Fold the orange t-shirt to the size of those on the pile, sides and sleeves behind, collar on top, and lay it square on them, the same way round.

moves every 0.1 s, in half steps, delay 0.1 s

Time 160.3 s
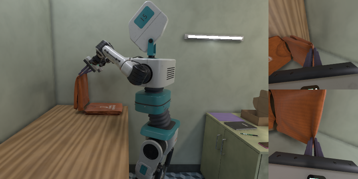C511 R382543663415550515448414494007e514513647 L385543614427563526433426493007e451490524

R529516503500500494500 L528516500500500494500
R530516501500500494500 L530516501500500494500
R530516501501500492500 L530518501500500494500
R532518502501500492500 L532518502501500492500
R532520502500500494500 L532518502501500492500
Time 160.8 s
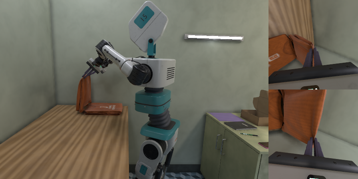C511 R390547664418555516443418494007e520512650 L392548614431568526429430493007e451489523

R533522502501498492500 L533520502501500492500
R536522501501498492500 L536522501501500492500
R536520501501500492500 L536522501501500492500
R536522501499500491500 L536522501501500492500
R536524501499500491500 L538524502499500491500
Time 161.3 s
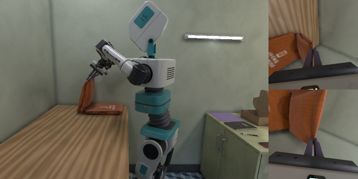C511 R400553664422561516438422493007e527512654 L402554614436572527424436493007e451489523

R538528502501500492500 L538528502499500491500
R538528502501500492500 L538530502501500492500
R538530502499500491500 L538532502501500492500
R538534502500500489500 L540534503500500489500
R540538503502500490500 L540536503500500489500
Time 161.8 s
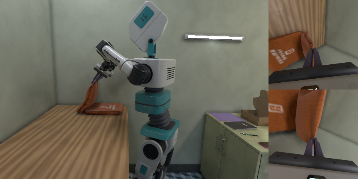C511 R410561664427567516432427493007e534513657 L412561615442577527419442493006e451490524

R540538503502500490500 L540536503501500492500
R540536501500500489500 L540536503501500492500
R540536503500500489500 L540538501499500491500
R538538502499500491500 L539538500499500491500
R538538502501500492500 L538536502501500492500
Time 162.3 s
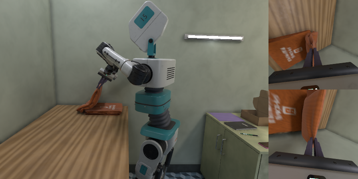C511 R420570665433573517426433493007e540515659 L422570615448581527415448493006e451493526

R540536503502500490500 L540536503501500492500e505508510
R540536503500500489500 L540536503499500491500e506508511
R540538503500500489500 L538538502499500491500
R538538502499500491500 L538538502501500492500
R538536502501500492500 L539536500501500492500
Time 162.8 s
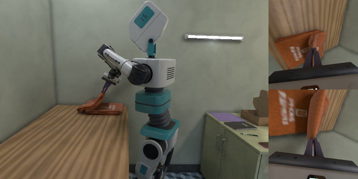C511 R432581666440579517420441493007e546518661 L434582616455585527411456493006e452496529

R538538502502500490500e516500502 L538536502501500492500e495524507
R538538502500500489500 L538538502501500492500e489536506
R536536501499500491500 L536538501501500492500
R536538501501500492500 L536536501501500492500
R536538501501500492500 L535536503501500492500
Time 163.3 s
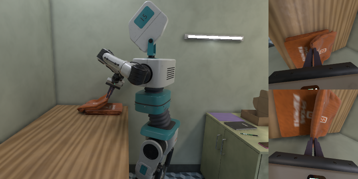C511 R442591666447583517415447493007e551519662 L444592616462588528408463492006e451502531

R534534501499500491500 L533534502499500491500
R533530502499500491500 L532532502499500491500
R533530502501500492500 L533530502501500492500e496528505
R530530501501500492500 L532528502500500494500e490536498
R525526501500500494500 L528526500500500494500
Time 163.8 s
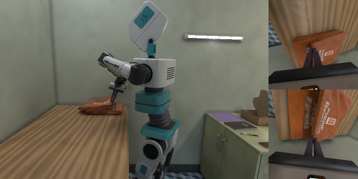C511 R451601666453587517412454492007e555521662 L453601617469591528405470492006e452509534

R525522503500500494500 L523522501500500494500
R523518502500500494500 L521518502502500494500
R518516498500500496500 L517516500501500496500
R513514499500500496500 L515514500500500496500
R513512501 L514510501
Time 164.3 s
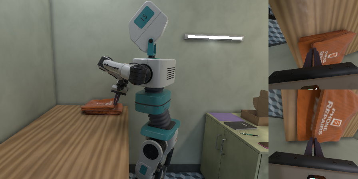C511 R458607667458589517409458492007e557523662 L459607617473592528404474492006e452514535

R510508502 L510508502
R508506501501500498500 L506506500501500498500
hold
hold
hold
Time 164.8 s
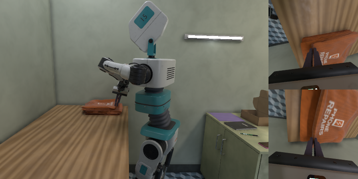C511 R460609667459590518409460492007e558523662 L462609617475592528403476492006e452516535

L502500501
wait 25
R503502499 L504502500501500498500
R507506498499500497500 L509504499500500496500
R511510500 L513508499500500496500
R513512501501500496500 L518512498500500496500
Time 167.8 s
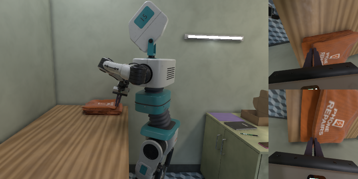C511 R461610667460590517408461492007e558523662 L463610617476593528403478492006e452516535

R513514499500500496500 L522514498500502494500
R514514497500500496500 L520512497501502492500
R515512500 L520510499500500494500
R517510500501500498500 L522508500500500494500
R518508498499500497500 L522508500500500494500
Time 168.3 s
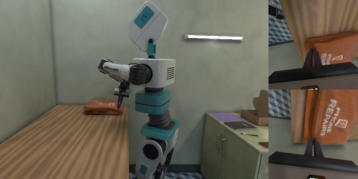C511 R464613667462591518407463492007e559524663 L468613617481594529402483492007e452518536

R515506500500500496500 L518508498500500494500
R513506501 L517508500500500494500
R511508500 L515508500500500494500
R511510500501500498500 L513508501500500496500
R509508499 L509508499500500496500
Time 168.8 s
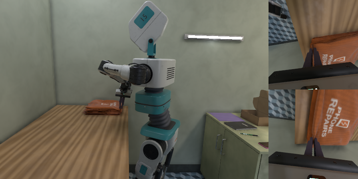C511 R468615666464592517407465492007e561525663 L473615617486595529401487492007e452520536

R508508501500500496500 L509510499
R508510501 L509510499
L506510500499500497500
R506510500
hold
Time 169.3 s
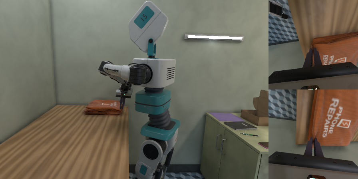C511 R469616666465592517406465492008e562525663 L474616617487595529401488492007e452521536

hold
hold
R506504502500500496530 L504502500499500497531
R506500502 L504500500
R504498501 L504498500
R502496501501500498500 L502496501
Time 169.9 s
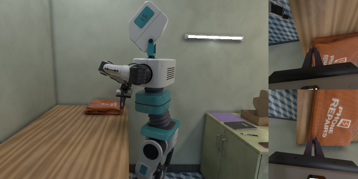C511 R470616667466592517406467493019e562525662 L475616617488595528401489492021e452521536

R498492499 L497492501
R498494499
R498496499 L498496499
hold
R500498500
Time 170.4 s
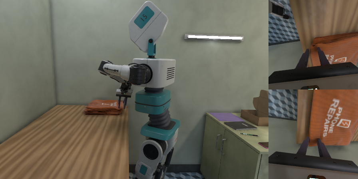C511 R470614667466592517406467492038e562524662 L474615617488595528401490492038e452521536

L500498500
hold
hold
hold
R498490499499500502500 L497490501502500501500
R494478498e507488498 L496478500501500503500
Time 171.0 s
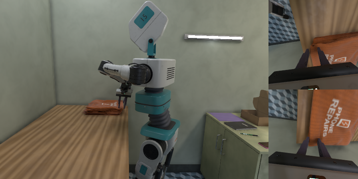C511 R470614667466592517406467492038e562524662 L474614617488595528401490492038e452520536

R495468496501500503500e504488500 L494468500
R497462497e509490499 L496464499
R497460497e509488499 L495460496
R494456493e504488500 L496458494
R490454492e498486499 L492456493
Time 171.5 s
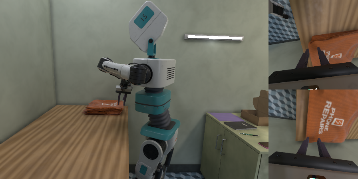C511 R469605666464592518407465492038e564522662 L473606617487595529401488492038e451515534

R489456489 L490456492
R488456487 L489456489
R488456487 L487454489
R486458486 L485458488
R487462484 L485462488
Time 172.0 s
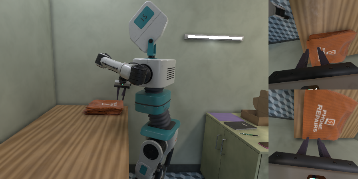C511 R466593663464592518407465492038e563518662 L470593614487595529401488492038e448508530

R488470487 L487472490500500500500
R490480492 L492480493
R495490496 L497490497
hold
hold
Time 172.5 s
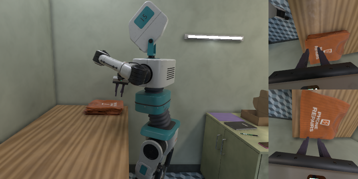C511 R463586660464592518407465492038e560516662 L468586612487595529401489492038e446504526

hold
R499496497500500500540 L498496493500500500540
R498490493500500500540 L498488488500500500540
R496482488500500500540 L497480481500500500540
R496476483500500500540 L496478477500500500540
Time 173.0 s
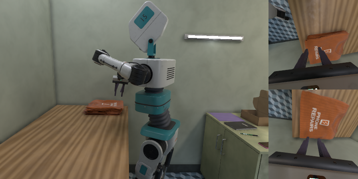C511 R463584659464592518407465492040e560515662 L467584610487595529401489492056e445503525

R494474483500500500540 L495474474500500500540
R494474483500500500540 L496474473500500500540
R496474483500500500536 L495476474500500500522
R496476483 L496476477
R495480485 L497480480
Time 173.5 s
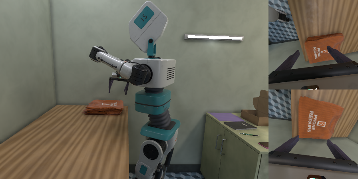C511 R461577654464592518407465492128e558513662 L466578603487595530401488492128e442499518

R497486490e494486498 L497486486
L498494493
hold
hold
R500500500 L500500500
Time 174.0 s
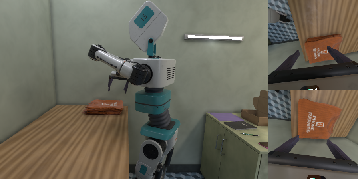C511 R461575652464592518407465492128e557511661 L466575600487595530401488492128e441497515

hold
hold
hold
hold
hold
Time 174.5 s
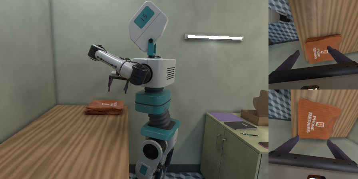C511 R461575652464592518407465492128e557511661 L466575600487595529401488492128e441497515

hold
hold
hold
hold
hold
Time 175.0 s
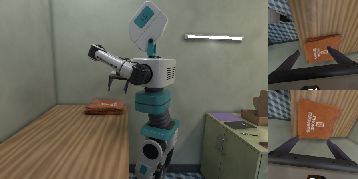C511 R461575652464592518407465492128e557511661 L466575600487595529401488492128e441497515

done
